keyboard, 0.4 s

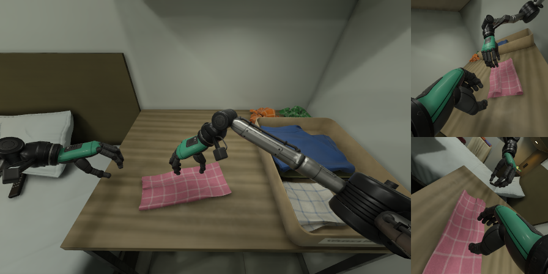R -53 433 334, 0 100 0, -100 0 -1, 62, tips 15 8 125, 21 85 126, 4 85 125, -13 86 122, -28 88 110. L -291 405 316, 48 87 1, -74 42 -52, 31, tips 15 -24 124, 21 -70 125, 4 -70 125, -13 -70 122, -28 -72 109. Base. Head 0 32. Camera 1284, 0 65 76, 100 0 0

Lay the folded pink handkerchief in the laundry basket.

R> a19 f27 s11 q10
